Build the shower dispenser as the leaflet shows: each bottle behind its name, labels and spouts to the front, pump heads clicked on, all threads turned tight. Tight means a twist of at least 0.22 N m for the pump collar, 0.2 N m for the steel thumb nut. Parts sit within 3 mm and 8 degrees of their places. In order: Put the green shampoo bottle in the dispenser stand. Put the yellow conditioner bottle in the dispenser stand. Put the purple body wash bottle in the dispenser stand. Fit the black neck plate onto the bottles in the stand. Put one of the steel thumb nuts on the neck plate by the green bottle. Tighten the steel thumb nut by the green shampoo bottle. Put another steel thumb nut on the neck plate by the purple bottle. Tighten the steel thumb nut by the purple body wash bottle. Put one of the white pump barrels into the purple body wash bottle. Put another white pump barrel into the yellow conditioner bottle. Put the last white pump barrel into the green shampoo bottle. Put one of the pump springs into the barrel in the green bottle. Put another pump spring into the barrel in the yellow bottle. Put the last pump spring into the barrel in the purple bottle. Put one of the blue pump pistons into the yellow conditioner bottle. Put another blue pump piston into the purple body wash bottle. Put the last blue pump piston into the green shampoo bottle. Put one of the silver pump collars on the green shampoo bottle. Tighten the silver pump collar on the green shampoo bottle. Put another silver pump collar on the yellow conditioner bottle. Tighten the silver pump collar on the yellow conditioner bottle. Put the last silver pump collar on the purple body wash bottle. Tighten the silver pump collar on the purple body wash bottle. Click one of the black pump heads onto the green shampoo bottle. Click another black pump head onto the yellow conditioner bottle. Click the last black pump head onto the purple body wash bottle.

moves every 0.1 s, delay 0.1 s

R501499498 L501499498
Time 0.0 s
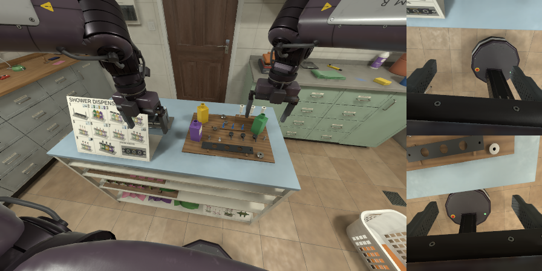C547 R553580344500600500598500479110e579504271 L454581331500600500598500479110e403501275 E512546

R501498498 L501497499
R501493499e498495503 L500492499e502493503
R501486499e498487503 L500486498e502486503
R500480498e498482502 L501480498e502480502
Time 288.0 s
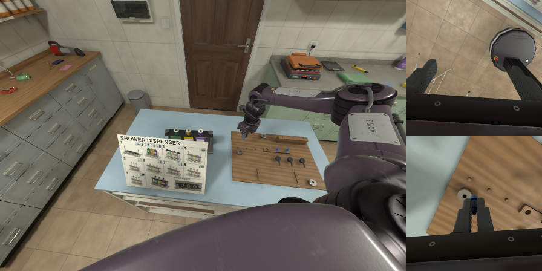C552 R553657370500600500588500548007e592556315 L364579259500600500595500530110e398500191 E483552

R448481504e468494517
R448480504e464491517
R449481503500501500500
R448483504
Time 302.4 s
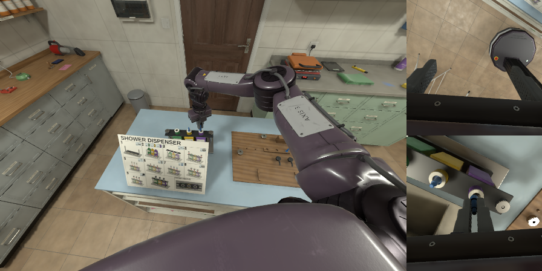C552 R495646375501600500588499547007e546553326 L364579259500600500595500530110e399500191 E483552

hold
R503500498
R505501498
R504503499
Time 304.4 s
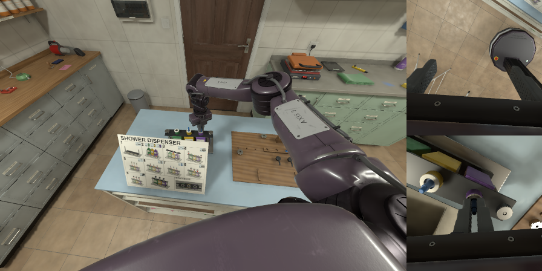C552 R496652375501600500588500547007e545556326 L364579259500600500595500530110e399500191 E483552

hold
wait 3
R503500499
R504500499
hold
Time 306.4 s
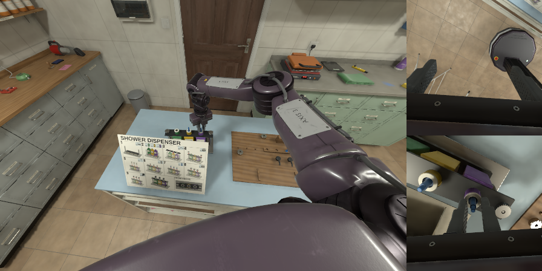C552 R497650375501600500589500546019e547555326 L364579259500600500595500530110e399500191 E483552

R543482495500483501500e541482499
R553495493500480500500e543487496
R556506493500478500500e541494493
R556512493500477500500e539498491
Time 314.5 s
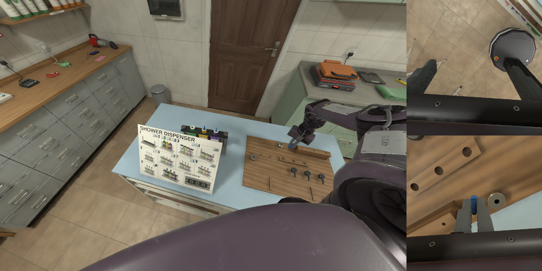C552 R630672362500600500424500565007e607562301 L364579259500600500595500530110e398500191 E483552

B499499511
B499498513
B499498514
B499498515
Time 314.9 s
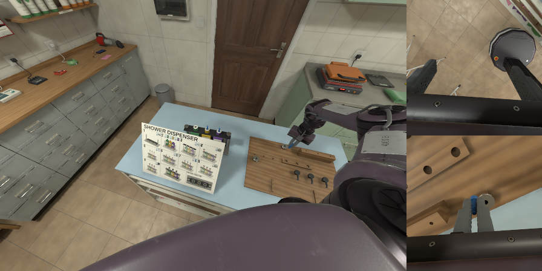C552 R630672362500600500424500565007e607562301 L364579259500600500595500530110e398500192 E483552

B499498516
B499498516
B499499515
B499499514
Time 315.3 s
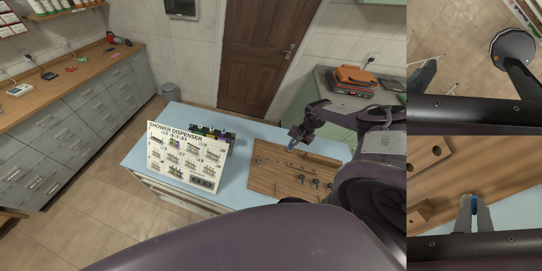C552 R630672362500600500424500565007e608562301 L364579259500600500595500530110e397500192 E483552

R499498498 B499498512
B499498510
B500499507
B500500504
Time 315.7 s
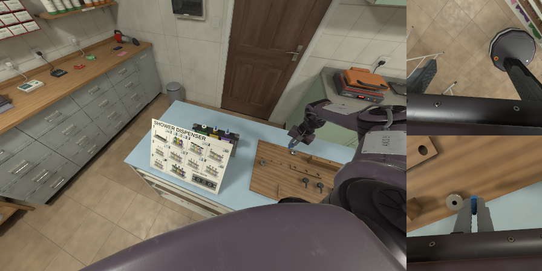C552 R630671362500600500424500565007e607562301 L364579259500600500595500530110e398500192 E483552

hold
hold
hold
hold
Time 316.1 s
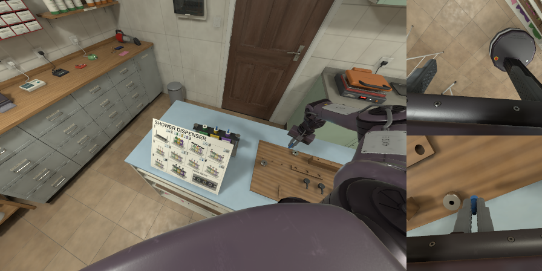C552 R630671362500600500424500565007e608562301 L364579259500600500595500530110e398500192 E483552

hold
R488494501500499500500
R474489503500498500500
R460483505500497500500
R450479506500496500500
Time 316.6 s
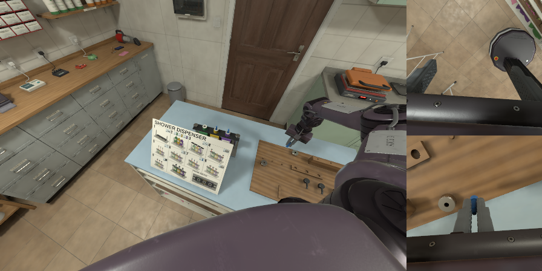C552 R622669363500600500423500564007e609559300 L364579259500600500595500530110e397500191 E483552

R446477508500495500500
R446477507500495500500
R446478507500496500500
R447478508499496500500
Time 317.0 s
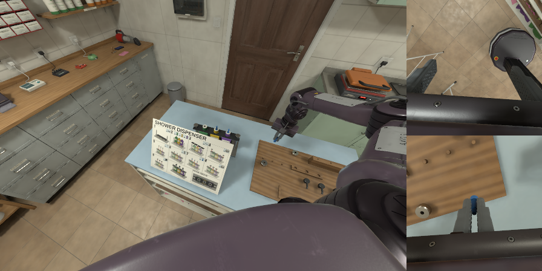C552 R599659367500600501419500558007e608556301 L364579259500600500595500530110e398500192 E483552

R447478508499495500500e483492519
R446478508500495500500e481490519
R447478507500496500500
R447478507500496501500
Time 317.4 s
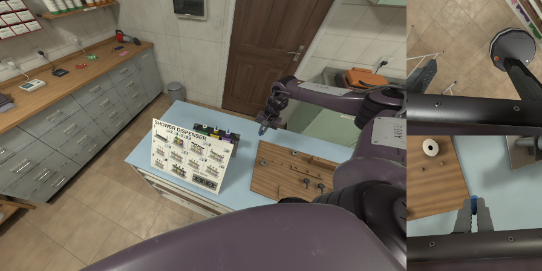C552 R578650371501600500415500553007e603553307 L364579259500600500595500530110e398500191 E483552

R446478507500495501500
R447479508500495500500e467486522
R446481508500496500500e462480522
R445483508500496500500e457483521
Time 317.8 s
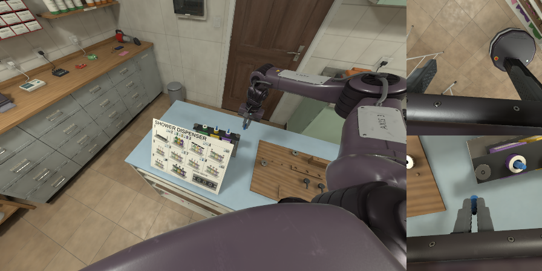C552 R551640375500600500411500546007e588547317 L364579259500600500595500530110e398500191 E483552

R444490508500495500500
R444496509500495500500
R444500508500495501500
R445503508501495501500
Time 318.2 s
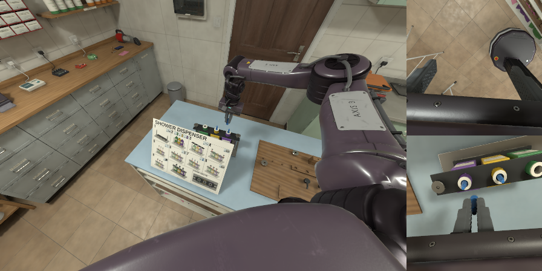C552 R530637379501600500409501541007e573545323 L364579259500600500595500530110e398500191 E483552

R452511507501496500500
R459518506500497500500
R472518504500497500500
R483513502
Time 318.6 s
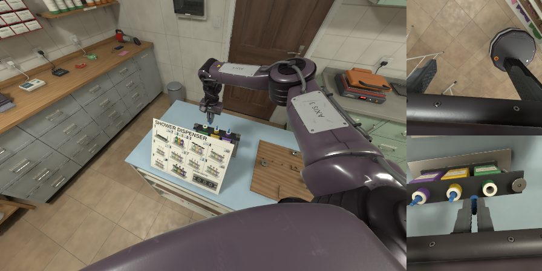C552 R506642382500600499406501534007e548551326 L364579259500600500595500530110e399500191 E483552

R494506500
R500501499501500501500
hold
hold
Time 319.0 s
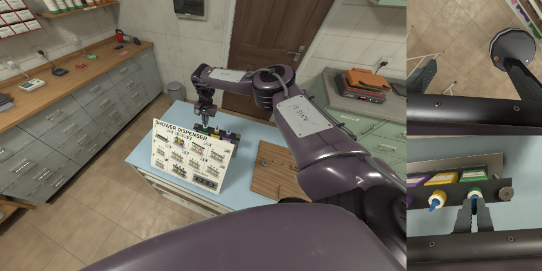C552 R502645383500600500406500533007e546552326 L364579259500600500595500530110e399500191 E483552

hold
hold
R503500498
R504500498
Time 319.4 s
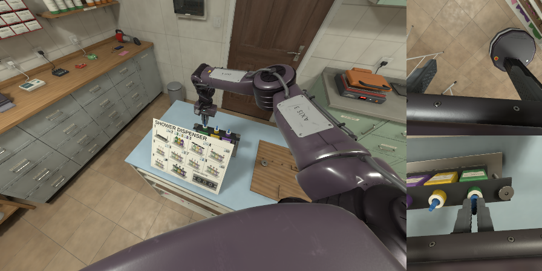C552 R502645383500600500406500533007e545552326 L364579259500600500595500530110e399500191 E483552

hold
hold
hold
hold
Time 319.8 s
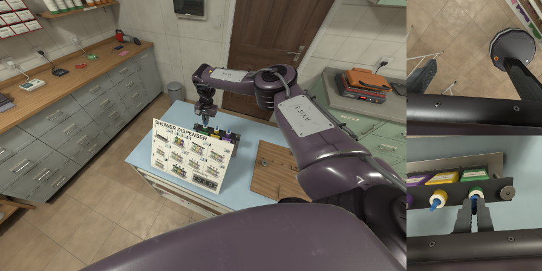C552 R503645383500600500406500533007e546552326 L364579259500600500595500530110e399500191 E483552

R501500499
R501502501
R500503502
R501504501
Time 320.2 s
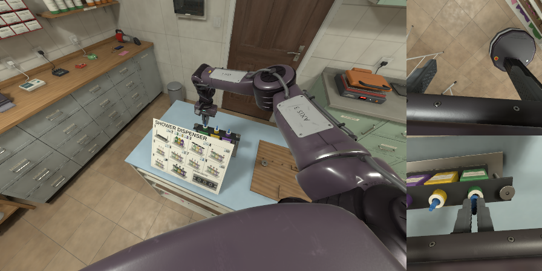C552 R503646384500600500406500533007e545553326 L364579259500600500595500530110e399500191 E483552

R502504500
R502503498
R502502498
hold
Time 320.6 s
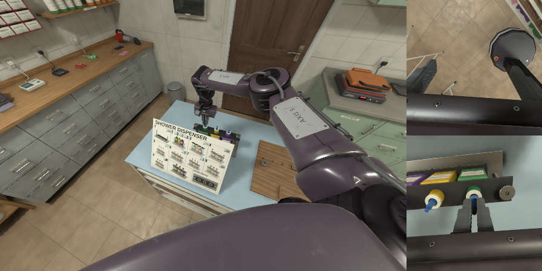C552 R502647384500600500406500533007e544554326 L364579259500600500595500530110e399500191 E483552

R501501499
R501502499
R502502498
R502501498
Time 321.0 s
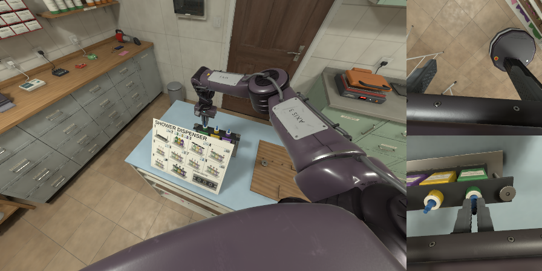C552 R502649384500600500406500533007e543555326 L364579259500600500595500530110e399500191 E483552

R502501498
R502503498
R502504498
R501505498
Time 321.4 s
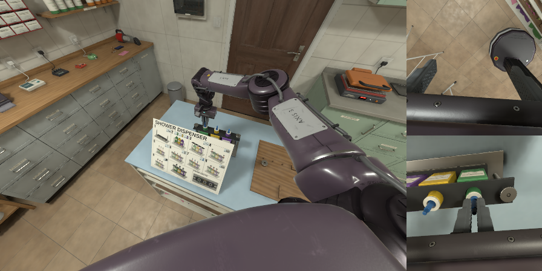C552 R502650384500600500406500533007e543555326 L364579259500600500595500530110e399500191 E483552

R501505498
R502504499
R502502499
hold
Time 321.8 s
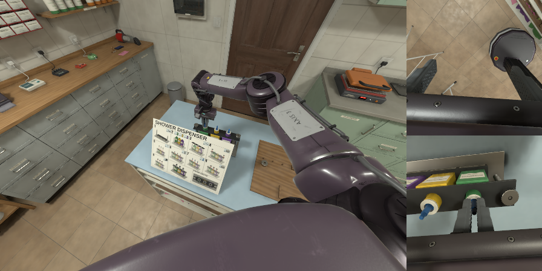C552 R502652384500600500406500533007e542557326 L364579259500600500595500530110e399500191 E483552

hold
hold
hold
hold
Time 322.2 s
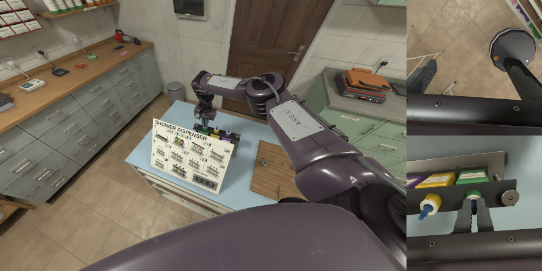C552 R502652384500600500406500533007e542557326 L364579259500600500595500530110e399500191 E483552

hold
R503499498
hold
hold
hold
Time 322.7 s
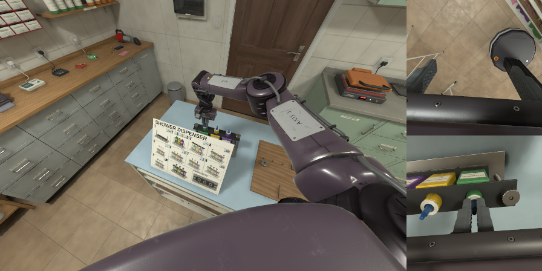C552 R502652384500600500406500533007e543557326 L364579259500600500595500530110e399500191 E483552

R502499498500501500512
hold
hold
hold
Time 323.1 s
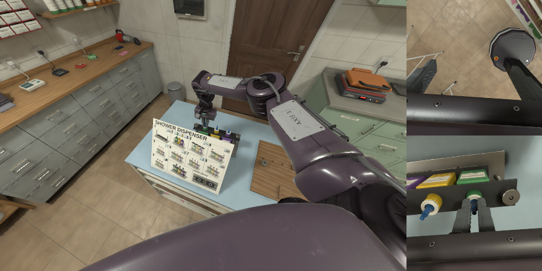C552 R502652384500600500406500534017e543557326 L364579259500600500595500530110e399500191 E483552

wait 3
R502496498500500500513
R504485498
R511475497500500500531
R529476493
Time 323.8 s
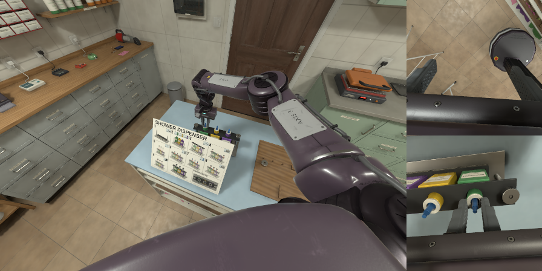C552 R503648384500600500406500534026e547553326 L364579259500600500595500530110e399500191 E483552

R547482490
R557491489e553486495
R560497488
R560499488499499500500
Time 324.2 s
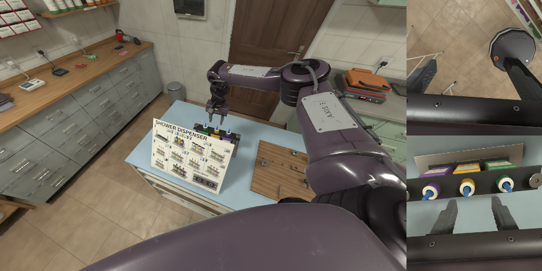C552 R520641381500600501406500534050e565547325 L364579259500600500595500530110e399500191 E483552

R559500488
R558503488500499500500
R559507488
R558513488
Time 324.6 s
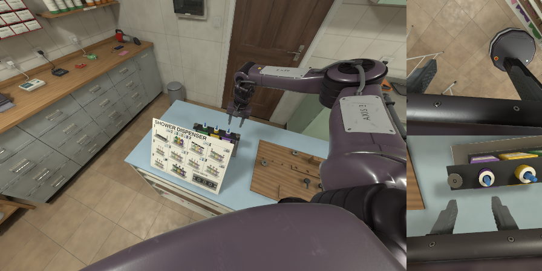C552 R546642376500600500406500533050e586546318 L364578259500600500595500530110e399500191 E483552

R556519489
R555522489e522505485
R555522489500499500500
R554522489
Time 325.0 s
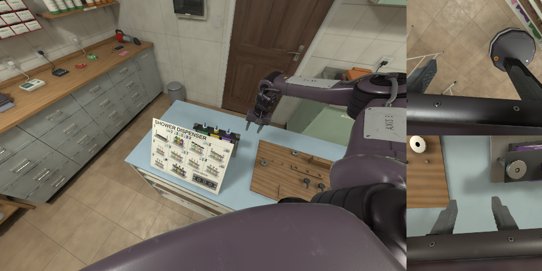C552 R574652371500600500405500532050e601550308 L364579259500600500595500530110e398500191 E483552

R554523489e515515486
R555522489
R555522489
R554521489500499500500
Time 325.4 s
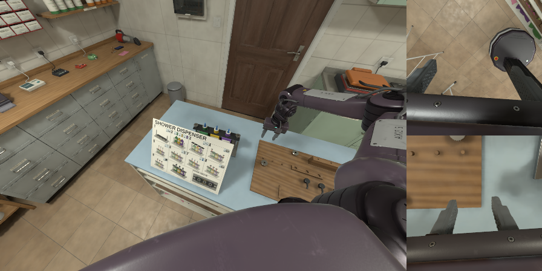C552 R596660367500600500405500532050e606554303 L364579259500600500595500530110e398500191 E483552

R554522489
R554522489
R553521489
R550519490501499499500
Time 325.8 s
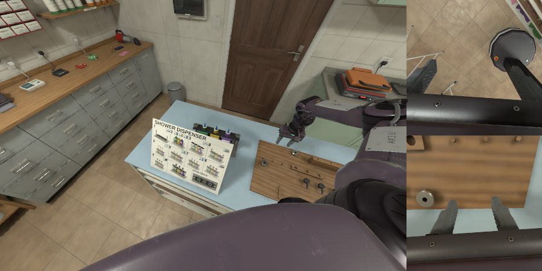C552 R620671363499600499405500531050e607559302 L364579259500600500595500530110e398500192 E483552

R545518490
R534513492
R522508495
R510503497
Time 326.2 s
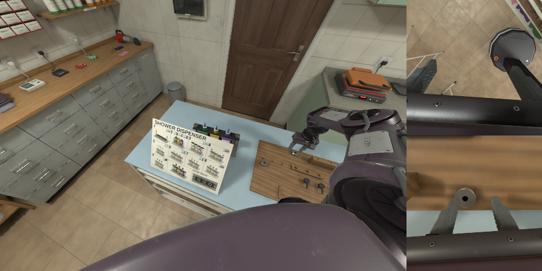C552 R639679359500600500405500530050e604568303 L364579259500600500595500530110e398500192 E483552

hold
hold
R499499499500500500500
hold
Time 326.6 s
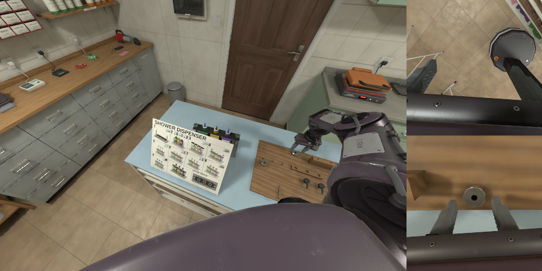C552 R642680359500600500405500530050e603570304 L364579259500600500595500530110e398500192 E483552

hold
hold
hold
R499498498
R498498498
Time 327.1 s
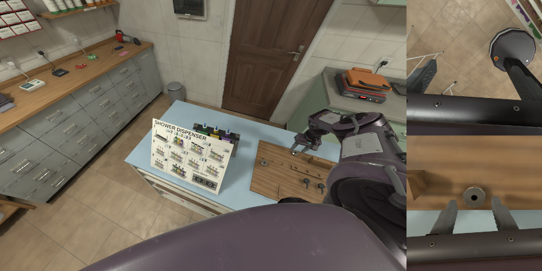C552 R642680359500600500405500530050e602570304 L364579259500600500595500530110e398500192 E483552

R498498499
hold
hold
hold
R499507497
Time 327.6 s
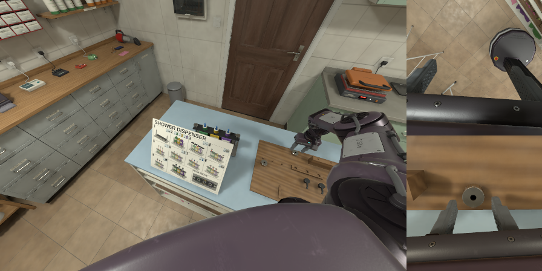C552 R642680359500600500405500530050e603570304 L364579259500600500595500530110e398500192 E483552

R499515495
R499517496
R499514498500500500460
R499508499500501500460
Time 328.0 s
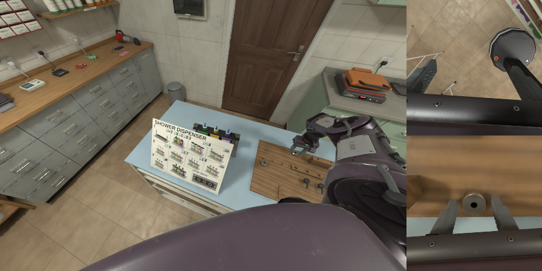C552 R642686358500600499405500530050e599577305 L364579259500600500595500530110e398500192 E483552

R499502499501501500460
R499499499
R500498498500500500465
hold
